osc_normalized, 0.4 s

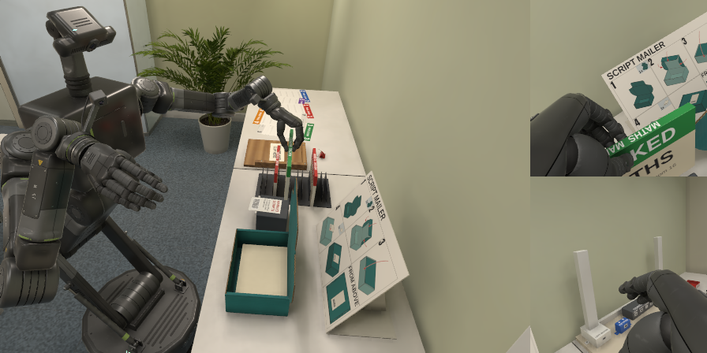R 462 -268 489, 75 33 -57, 62 -66 43, 96, tips 15 -12 123, 21 106 124, 4 106 125, -13 107 122, -28 104 102. L 551 285 300, 21 -26 -94, -98 -13 -18, 6, tips 16 -35 124, 21 -59 124, 3 -55 126, -12 -54 121, -28 -55 109. Base. Camera 827 -668 877, -29 76 -58, 92 38 4

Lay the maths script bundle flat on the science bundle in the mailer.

[0.001, 0.000, 0.000, 0.000, 0.000, 0.000, -1.00, 0.000, 0.000, 0.000, 0.000, 0.000, 0.000, 0.000, 0.000, 0.000, 0.000, 0.000, 0.000, 0.000, 0.000, 0.000, 0.001, -0.590, -0.110, 0.001, -0.077, 0.053, 1.00, 0.000, 0.000, 0.000, 0.000, 0.000, 0.000, 0.000, 0.000, 0.000, 0.000, 0.000, 0.000, 0.000, 0.000, 0.000, 0.000, 0.000, 0.000]
